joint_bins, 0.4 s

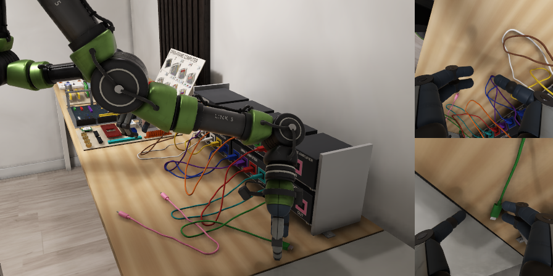R joints 17 24 52 -38 -90 -63, 535 -431 805, 4 -3 -100, 62 79 1, 61, tips 0 -40 139, 12 38 140, -12 38 140. L joints -31 -16 115 -34 -77 -118, 384 110 896, 2 -2 -100, 87 49 0, 32, tips 0 25 130, 12 -24 131, -12 -24 131. Torso joints 736. Base. Camera 114 -978 1305, 39 85 -36, 91 -42 0

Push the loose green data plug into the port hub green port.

118 130 136 130 114 129 58 128 138 126 128 118 125 128 118 126 128 128 128 128 128 128 65 128 128 128 128 128 128 128 128 128 128 128 128 128
